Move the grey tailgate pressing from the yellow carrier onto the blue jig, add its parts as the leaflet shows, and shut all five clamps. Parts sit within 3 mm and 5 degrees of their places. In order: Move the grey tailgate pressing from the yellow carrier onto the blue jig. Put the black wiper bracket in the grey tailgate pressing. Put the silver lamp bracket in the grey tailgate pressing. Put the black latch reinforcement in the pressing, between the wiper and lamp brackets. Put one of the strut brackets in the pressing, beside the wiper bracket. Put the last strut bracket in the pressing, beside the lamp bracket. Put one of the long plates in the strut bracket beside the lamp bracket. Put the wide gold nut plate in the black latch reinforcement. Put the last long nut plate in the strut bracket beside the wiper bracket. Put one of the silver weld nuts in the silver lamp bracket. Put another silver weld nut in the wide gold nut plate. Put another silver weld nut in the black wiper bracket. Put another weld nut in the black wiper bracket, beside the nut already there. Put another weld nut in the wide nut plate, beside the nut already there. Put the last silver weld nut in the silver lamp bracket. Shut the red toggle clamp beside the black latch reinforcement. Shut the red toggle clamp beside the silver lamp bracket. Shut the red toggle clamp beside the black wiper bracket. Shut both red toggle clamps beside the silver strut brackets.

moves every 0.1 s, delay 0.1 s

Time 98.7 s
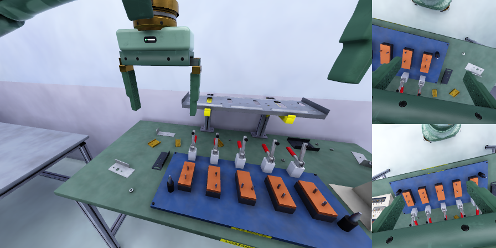C528 R548504279499600500402499521110e599483242 L488523313500600501403500522110e421490296 E512529

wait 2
B503499500
B506497500
R501500501 L501500501 B508495500
B510494500
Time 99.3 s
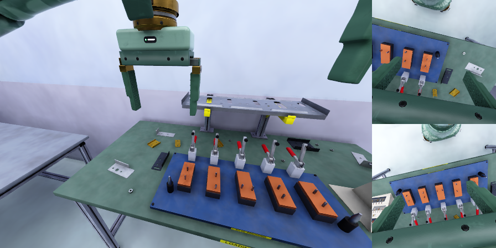C528 R548504279499600500402499521110e600483242 L488523313500600501403500522110e422490297 E512528

B512493500
B515491500
B517490500
B519489500
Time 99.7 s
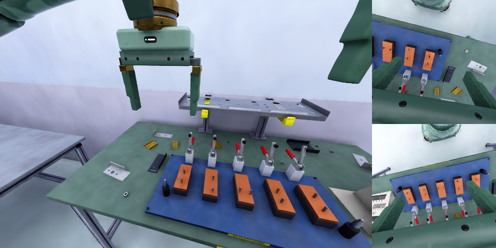C528 R548504279499600500402499521110e600483242 L488523313500600501403500522110e422490297 E512529

B521488500
B523487500
B524486500
B525485500
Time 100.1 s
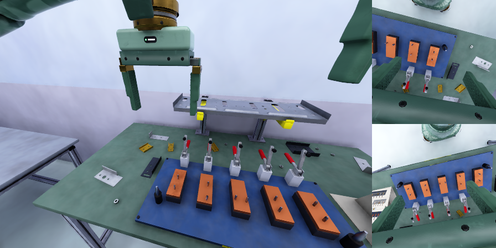C528 R548504279499600500402499521110e599483242 L488523313500600501403500522110e422490296 E512529

B526484500
B527484500
B528484500
B529484500
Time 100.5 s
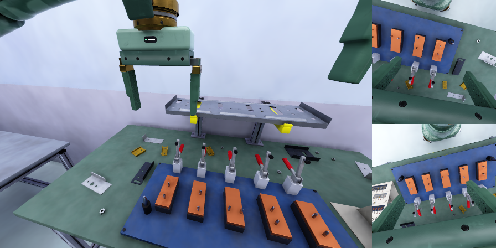C528 R548504279499600500402499521110e599483242 L488523313500600501403500522110e421490296 E512529

B529484500
B528483500
B527483501
B527484501
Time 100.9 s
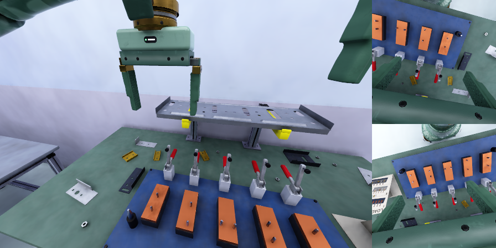C528 R548504279499600500402499521110e600483243 L488523313500600501403500522110e423490297 E512529

B526485500
L499500500 B525486500
B524486500
B523487500
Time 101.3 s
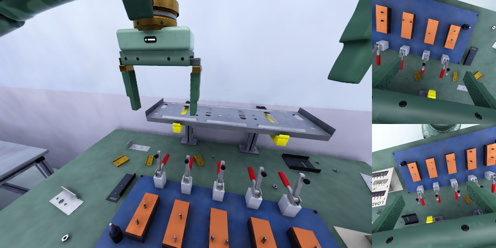C528 R548504279499600500402499521110e599483242 L488523313500600501403500522110e421490296 E512529

B521488500
B518489500
B516490500
B515492500
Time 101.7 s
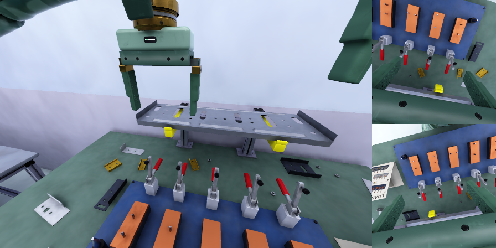C528 R548504279499600500402499521110e599483241 L487523313500600501403500522110e421490296 E512529

B513493500
B510494500
B507496500
B504497500
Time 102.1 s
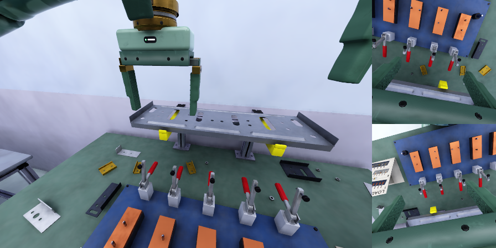C528 R548504279499600500402499521110e599483241 L487523313500600501403500522110e421490296 E512529

hold
hold
hold
hold
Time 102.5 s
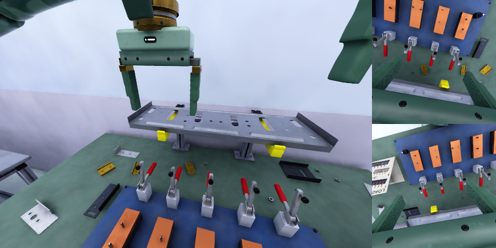C528 R548504279499600500402499521110e599483242 L487523313500600501403500522110e421490296 E512528

hold
E500501
E499514
E496541
E493569
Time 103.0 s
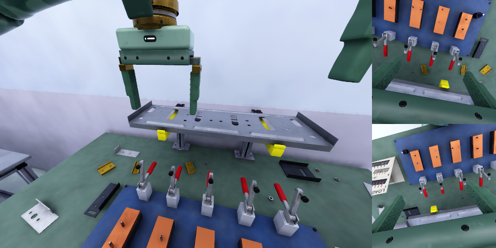C529 R548504279499600500402499521110e599483242 L487523313500600501402500522110e421490296 E512529

E491584
E492576
E495549
hold
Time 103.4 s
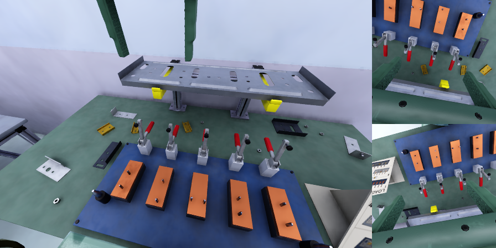C547 R547498284499600500402499518110e599477248 L485517316500600501402500519110e419485297 E510547

hold
hold
hold
hold
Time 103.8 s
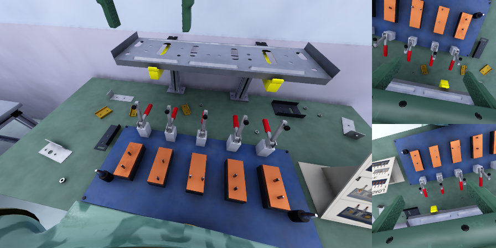C552 R546497285499600500401499517110e599476250 L484516317500600501402500518110e419483297 E510552

hold
R508505509501508500460 L493503510501491500460
R518511520502517500460 L486506522502481499460
R525516529503527500460 L482509531503472498460
R529518534504534500470 L480510534503466498470
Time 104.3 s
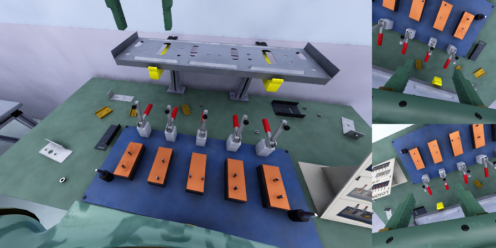C552 R551500291499600502406499534055e601478252 L480518323501600503400501499069e417485298 E510552

R529517533504537500500 L480509532504464498500
R528516531505537501500 L481508530504463498500
R526516529505537502500 L483507528504463497500
R525515528505538502500 L484507528504464496500
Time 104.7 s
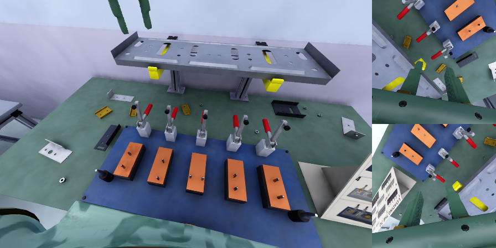C552 R564508305500600507439494579040e607485255 L471522337502600508416506446040e412489299 E510552

R524514527506538503500 L484508527503464495500
R522514526506537503500 L484507526503464495500
R522514526506537504500 L484507525503464495500
R522513526506537505500e508519511 L485507525504464494500
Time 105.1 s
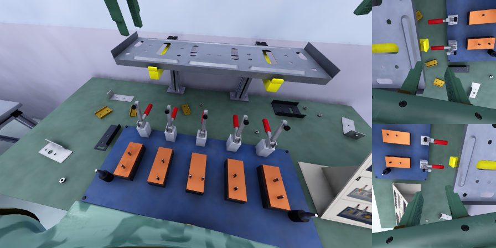C552 R576516319502599515500485599040e612493259 L463526351503599515465515408040e408495302 E510552

R522513526506536505500 L485507525504464493500
R522514526506536505500 L485506525503464493500
R522514525506536506500 L484507525502464492500
R523514526506536507500 L484507525503464492500
